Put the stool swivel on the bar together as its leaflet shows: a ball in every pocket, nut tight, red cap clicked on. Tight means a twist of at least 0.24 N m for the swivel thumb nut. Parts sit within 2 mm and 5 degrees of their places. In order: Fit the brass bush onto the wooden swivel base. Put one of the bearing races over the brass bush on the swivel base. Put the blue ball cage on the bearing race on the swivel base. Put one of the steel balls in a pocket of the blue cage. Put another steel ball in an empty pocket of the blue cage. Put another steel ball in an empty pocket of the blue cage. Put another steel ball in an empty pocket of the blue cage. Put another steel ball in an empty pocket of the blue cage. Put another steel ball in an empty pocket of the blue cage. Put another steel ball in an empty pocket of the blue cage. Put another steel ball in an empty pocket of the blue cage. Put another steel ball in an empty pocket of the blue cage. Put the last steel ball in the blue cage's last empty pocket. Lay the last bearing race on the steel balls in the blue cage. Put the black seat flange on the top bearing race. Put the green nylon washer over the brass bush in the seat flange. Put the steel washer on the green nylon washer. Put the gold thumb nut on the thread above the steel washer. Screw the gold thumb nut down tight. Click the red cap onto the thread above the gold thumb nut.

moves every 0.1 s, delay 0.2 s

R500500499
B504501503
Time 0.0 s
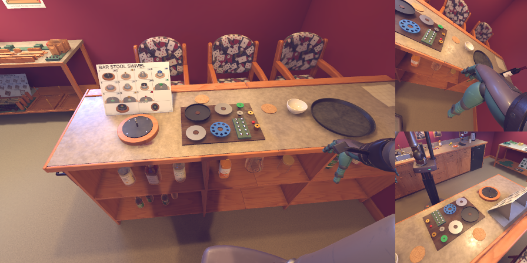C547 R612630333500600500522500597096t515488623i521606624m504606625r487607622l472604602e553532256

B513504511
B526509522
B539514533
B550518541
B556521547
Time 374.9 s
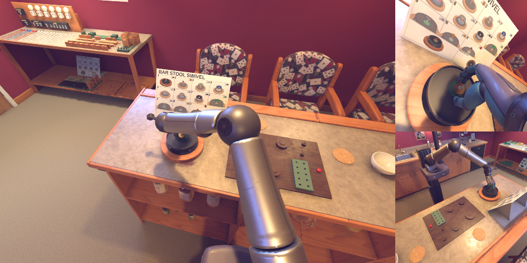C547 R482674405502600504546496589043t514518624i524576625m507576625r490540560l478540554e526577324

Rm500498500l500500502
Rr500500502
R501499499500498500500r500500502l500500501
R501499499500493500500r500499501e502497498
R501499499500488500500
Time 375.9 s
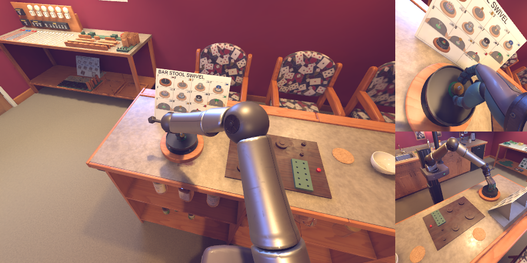C547 R482673405502600504526496596040t515519625i523575625m506574625r490540566l479539560e530574323

R501499498500478501500
R501498499500478500500
R501499499500478500500
R501499499500478500500
R501500499500479501500
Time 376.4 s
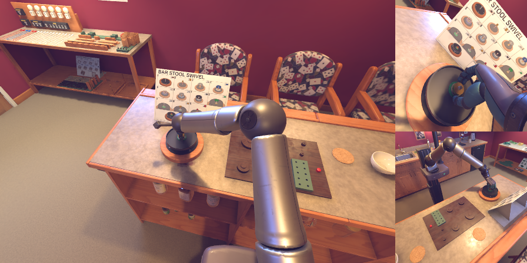C547 R482673405500600504493496600040t515519625i523575625m506574625r490540566l479539560e538572323

R502499499500479501500
R502499499500483501500
hold
R501498499500496500500
R500499498
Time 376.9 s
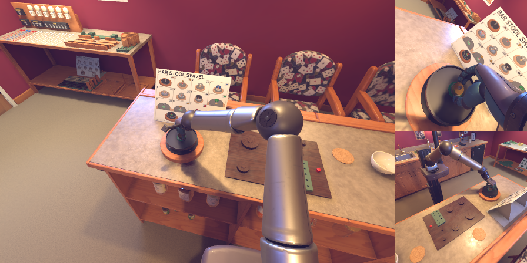C547 R482673405499600504463496593040t515519625i523575625m506574625r490540566l479539560e549575325

hold
hold
Rt500506500i500495500m500495500
hold
Rt500506500i500495500m500495500
Rt500501500i500495500m500495500
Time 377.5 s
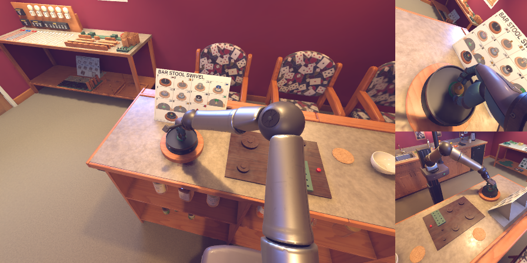C547 R482673405499600503462496592035t515522625i523572625m506572625r490540566l479539560e551576326

Ri500495500m500495500
Rt500502499i500499500m500499500
Rt501515496i499495498m500496498r500500499l500500499
Rt503528492i499489497m500490496r500500497l501500497
Rt504535487i498484495m499485494
Rt504533488r500500497
Ri498483495m499485494r500500497l501500497
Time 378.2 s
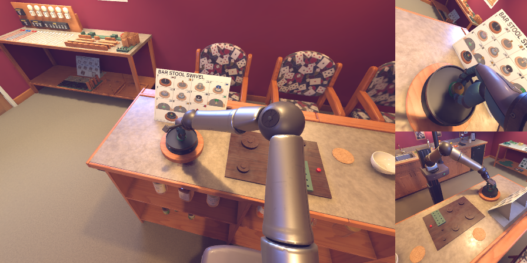C547 R482673405499600503462496592027t515526624i524568625m506567625r490540564l479539559e551576326

Rm500486494
Rr500500497
Rt505533487r500500497l500500498
hold
R501499497
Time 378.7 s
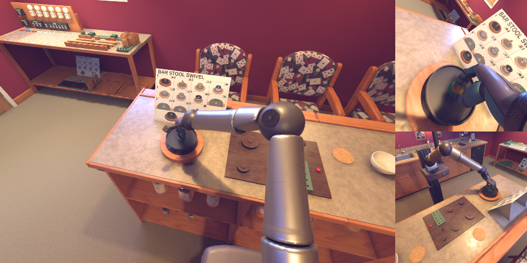C547 R482673405499600503462496592024t514527624i525567625m506565625r490540560l479539554e551576326

R500499496500508500500t506532487r499501498l500501498
R500499496500523500500
R499499496500536500500t506524492i497486496m500490496
R498498497501544500500t508526491i496484495m500488495r500502499l500501499e447492491
R498498498501548500500t511529489i496483494m500486494
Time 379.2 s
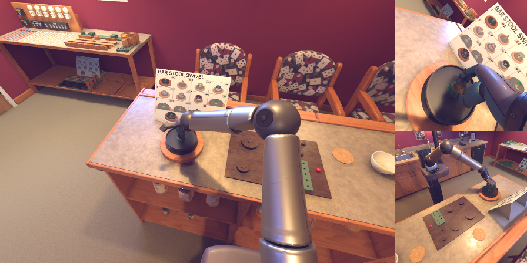C547 R482673404499600503476497597024t511528624i526568626m506566625r490541557l479540552e547574325

R500499499501549499500t512530488i496483494m499483493
R501499499500542499500m499481492r500501500l500501500
R502499498500527499500t516530489
Rt516531488m500485493
hold
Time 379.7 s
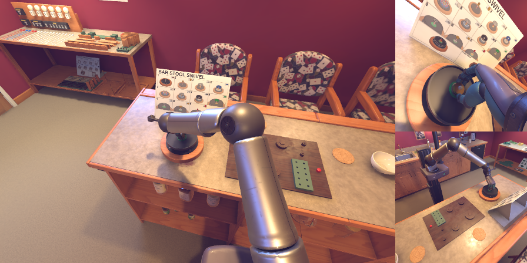C547 R482673405502600504540496591023t508529623i525567625m506566625r490542556l478542551e528575323

Rt518531488i496482494m499486494
hold
Rt519531488
hold
Rt520532487
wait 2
R499498500t512518495i497489497m500492497
R500498501t501502500i500499500m500499500
Rt500498500i500502500m500502500
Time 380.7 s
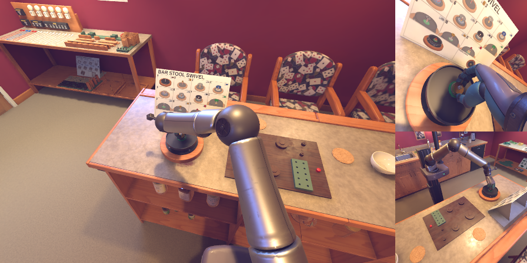C547 R482673404502600504545496589023t509529623i525567625m505565624r490543556l478542551e525576323

Rt501497500i500504500m500504500
Rt503492500i500509500m500509500r500499502l500499501
R500499499t507492500i499506500m501507500r500500504l501498503
Rt507494500i499503500r500499503l501498506
Rt505498501r500498506l500500504
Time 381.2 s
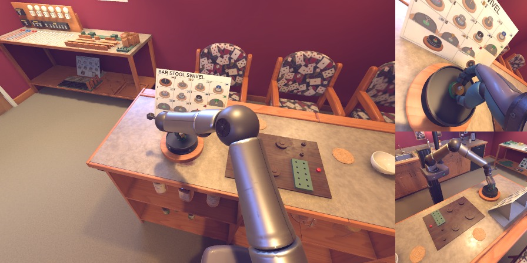C547 R482673405502600503546496589033t508523624i525572625m505570625r490542556l478542551e525577323

Rt502501501i499499500l500500502
Rr500499505l500500502
Rm500500501r500500502
R501499499500499500500r500500502
R501499499500495500500l500500501
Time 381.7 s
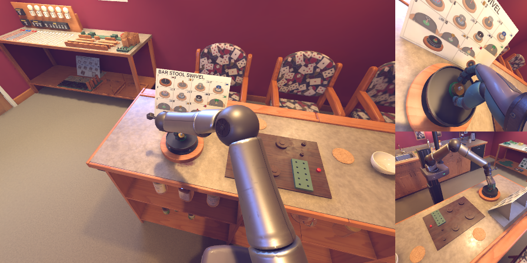C547 R482673405502600503546496589041t514519625i524574625m506574625r490540564l478540557e525577323

R501499499500490500500
R501499498500484500500
R501499498500480501500l501499501
R501499498500477501500
R501498499501477501500
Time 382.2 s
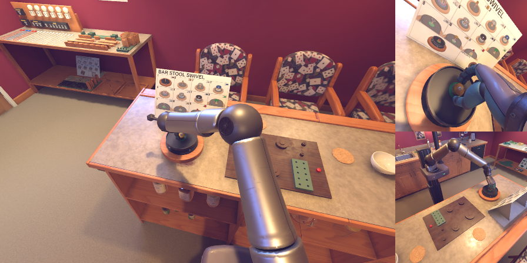C547 R482673405502600503536496593040t515519625i524574625m506575626r490540566l478540558e527575323

R500498498501476500500
R500498498500477500500
R500499498500477500500
R501499499500478501500
R501499499501485501500
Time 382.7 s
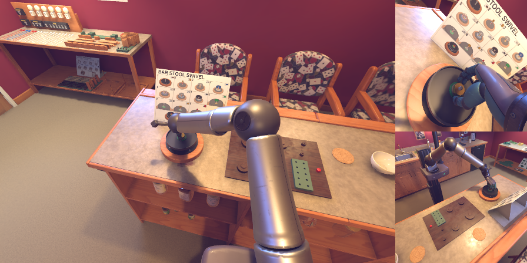C547 R482673405501600504502496600040t515519625i524574625m506575626r490540566l479539559e536572323

hold
R501499498500498500500
hold
R501499499
hold
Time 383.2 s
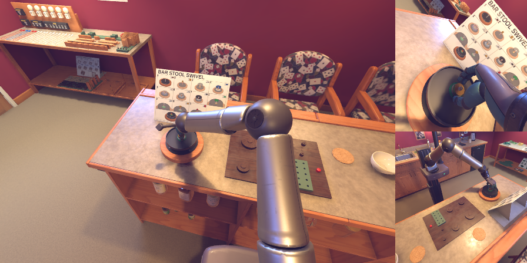C547 R481673405499600504482495598040t515519625i524574625m506575626r490540566l479539559e542573324

hold
Rt500506500i500495500m500494500
hold
Ri500495500m500494500
Rt501500500i500495500m500494500
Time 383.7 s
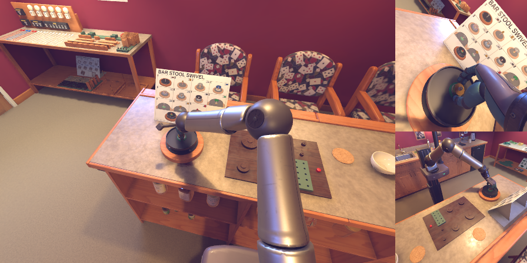C547 R482673405499600504482496598035t515522625i524572625m506572626r490540566l479539559e542573324

Ri500495500m500494500
Ri500495500m500499499
Rt500503500i500499500m500498499
Rt501515497i499495499m500493497r500501499l500500499
Rt502525493i499490497m500488496r500500497l500500497
Rt502524492i498489496m500487495l501500497
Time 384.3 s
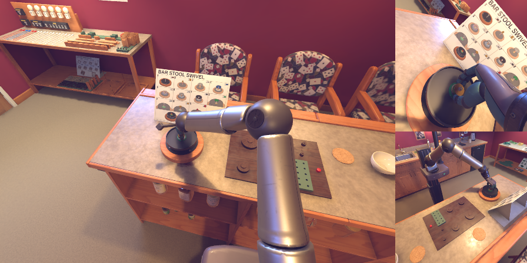C547 R482673405499600504482496598029t515523625i524566626m506567626r490540566l479539559e542573324

Rt502524493i498488496m499486495r500500497
Rr500500497l501501498
Rr500500497l500500498
R501499497m500487495r500500497l500500498
R502499495r500500497l500500498
R502499494
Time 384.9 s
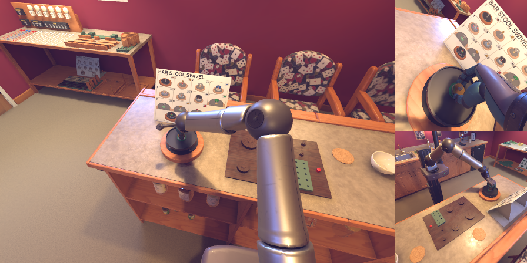C547 R482673405499600504482496598025t515525624i523565625m505565626r491540561l479540555e542573324

R502499493t502526491i498486496m500485494r500501498l500501498
Rt502528490i498484495m500483493
Rt503530488i497481493m500480491r499501498
Rt503529489r499501499l500501499
hold
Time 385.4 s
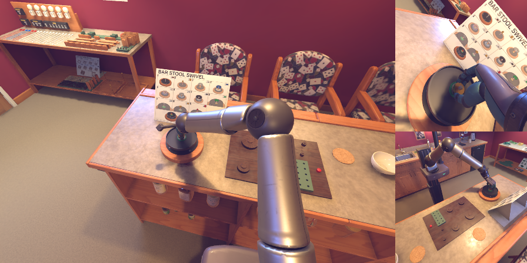C547 R482673404499600504482495598025t515527624i524567626m506567626r491541558l479540552e542572323

Rt502529489r500501499l500501499
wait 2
R499499495499512500500r500502499
R498499495499522500500
R498499495500521500500e474500498
R499499495500512500500
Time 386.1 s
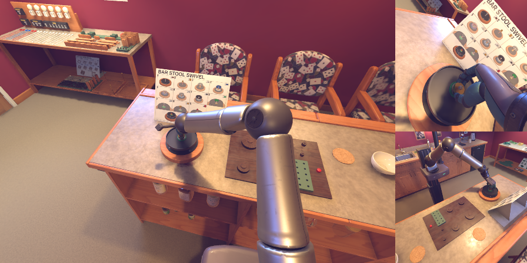C547 R482673404499600504489496599025t514528624i524567626m506568626r490543556l478542551e541571322

Rt509528490m499477490
hold
hold
R500499496499513500500
R499499496499523500500t510528490
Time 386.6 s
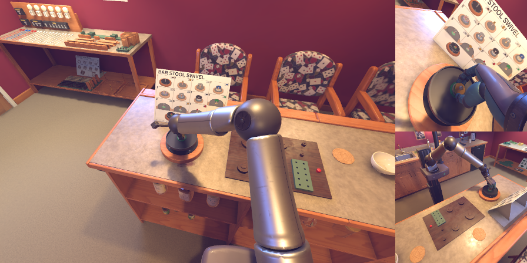C547 R481673404500600505503495600025t511528624i524566625m507569626r490543555l478542551e535571322

R499499496500523500500
Rt513529489i497482494
hold
Rt515529489m498475489
Rt506526490m498474488
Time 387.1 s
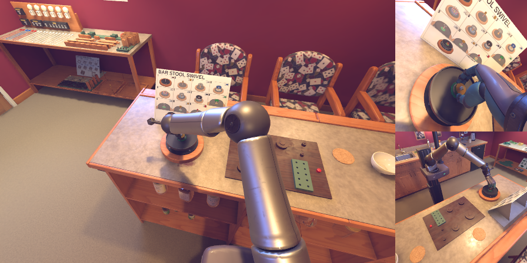C547 R481673404501600505524495597023t514529624i524564625m507570627r490543555l478542551e530573322

hold
Rt498522492m498474488
R504499494499503500500
R504500495499513500500t494519492
R505500495499523500500
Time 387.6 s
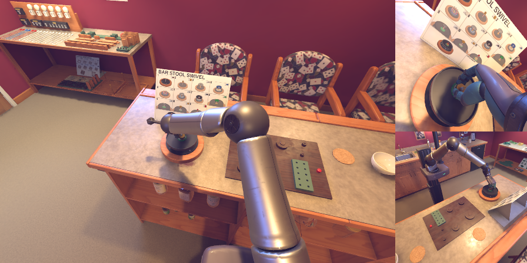C547 R481673404501600505524495597016t524535622i524563625m505570627r490543555l478542551e530573321

R505500495499522500500t494519493
Rt498523490i498488495m500478491
hold
hold
Rt496518492i498488496m500476491
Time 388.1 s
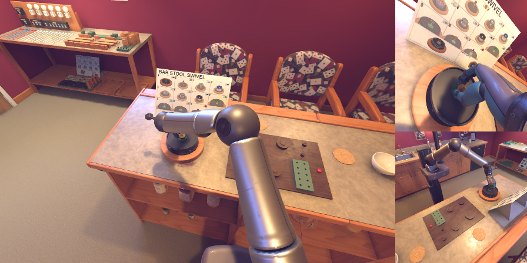C547 R481673404501600504544496590015t521535622i523560624m505570627r490543555l478542551e526576322

Rt496512495i498491497m500481493
R509501495t498504498i499497499m500493498
R510501497t500498500i500501500m499501500
R510501498t499496500i500503499m499503499
Rt499494501i499504499m499504499
Rt493483503i500510500m500506498r500498504l500499504
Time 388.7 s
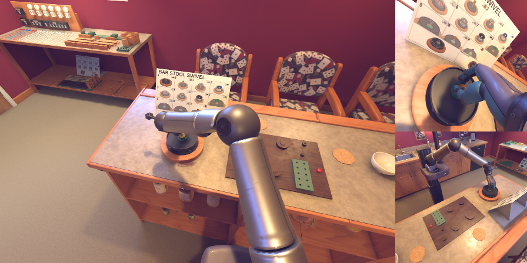C547 R481673404500600504544496590011t526542620i525562624m506573628r490543555l478542551e526576322

Rt489478504i499511501m500502499l500499503
Rt484475504i499510501m501499499r500498507l501498506
Rt485479503i499503501r500499504l500500503
Rt494494501l500500503
Rt501504500r500500502l500500502
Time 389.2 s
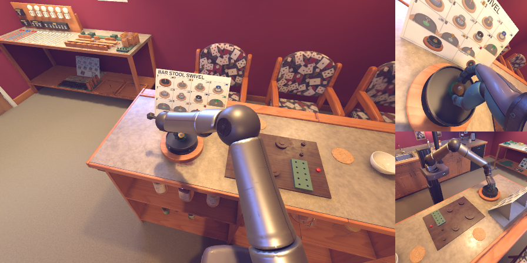C547 R482673405501600503546497589044t516516624i523576625m506576626r490541561l479540556e526576324

Rt503508500
Rt503506500r500500502
Rr500500502l500500501
R501492498t501498500i500503500m500502500
R501479498
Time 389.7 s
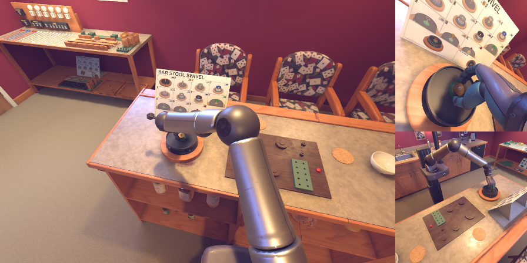C547 R482673405501600503546496589042t515518624i523575625m506575625r490541564l478540558e525577324

R504468498t500498500m500502500l501499501
R509466497
R518472495
R527482492
R539492489e521479488
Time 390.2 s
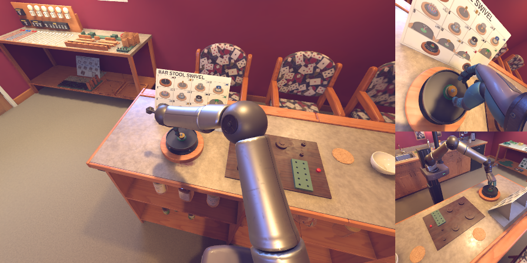C547 R484664405501600503546496589046t515516624i523577625m506577625r490541566l479539560e528572321

R552499486500499500500
R561503484
R566504482
R568505482499500500500
R568505482499499500500
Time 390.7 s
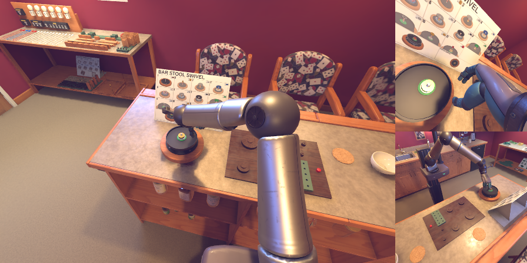C547 R503661400501600504545496589046t515516624i523577625m506577625r490541566l479539560e538562316

R568505482
R568505482
R568505482
R567506481499499500500e522489483
R567506481
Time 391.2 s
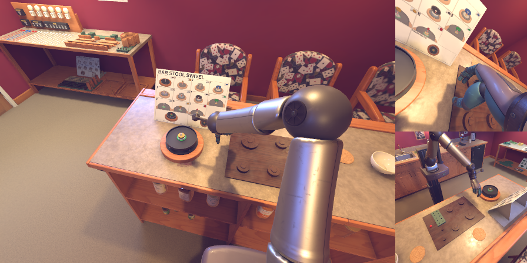C547 R532664392501600503544497590046t515516624i523577625m506577625r490541566l479539560e552554308

R567505482
R568505482
R568505482500500501500
R568505482
R568505482499499500500
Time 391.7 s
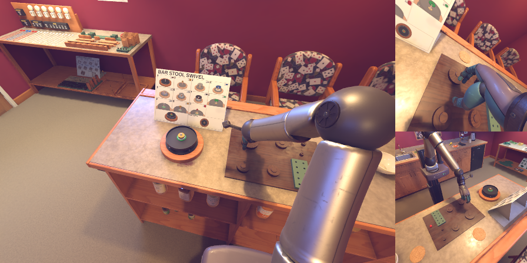C547 R562667385501600502543498590046t515516624i523577625m506577625r490541566l479539560e561549300

R568505482499499500500
R567506482
R568506482
R567506482500499500500e535508488
R567505482e553514478
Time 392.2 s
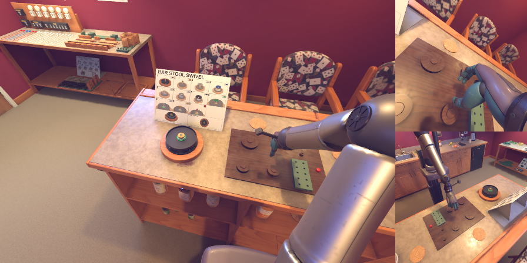C547 R591669377500600501542499591046t515516624i523577625m506577625r490541566l479539560e572549295

R567505482500499500500e568521466
R568505482e574528457
R568505481e571534453
R564504482500499500500e562537454
R557505484e549537460
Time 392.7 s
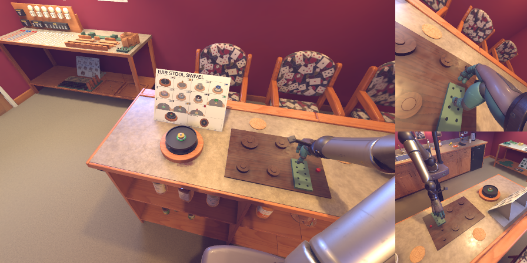C547 R620672370500600500541500591046t515516624i523577625m506577625r490541566l479539560e595556285

R545508488e536533472
R532514491e524527485
R519519494e515520497
R509523497500500500500e508515507
R502520498
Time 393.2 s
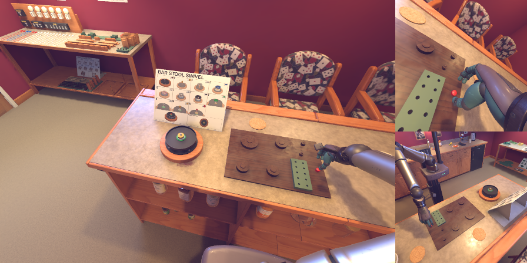C547 R641676365500600500540500591046t515516624i523577625m506577625r490541566l479539560e615571269

R499512499
R499504499
hold
hold
hold
